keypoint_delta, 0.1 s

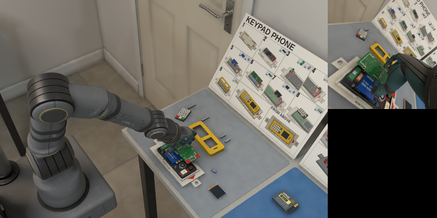R 27 951 768, -3 100 1, 82 2 57, 28, tips 14 13 91, 13 69 92, 6 37 53. Base. Camera 1843, -2 71 70, 100 3 0

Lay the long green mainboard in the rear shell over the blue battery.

R481509473516501513490499495t500506498i501492498m500500500 B500500500
